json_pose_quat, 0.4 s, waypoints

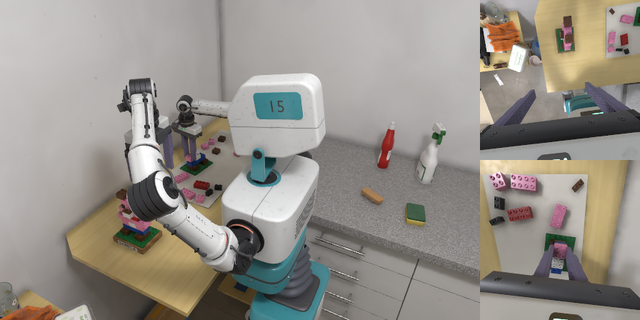R 581 -343 80, -1 0 -100, 99 -15 -1, 30. L 331 173 379, 0 0 -100, 0 -100 0, 128. Base. Camera -286 838 1004, 39 -74 -55, -89 -46 0
{"right": {"position": [0.581, -0.343, 0.080], "rotation": [0.001, -0.760, -0.650, 0.003], "gripper": 0.030}, "left": {"position": [0.331, 0.173, 0.379], "rotation": [0.001, 1.000, 0.001, 0.000], "gripper": 0.128}, "base": [0.000, 0.000, 0.000]}

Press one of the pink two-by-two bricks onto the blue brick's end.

{"right": {"position": [0.579, -0.347, 0.078], "gripper": 0.020}}
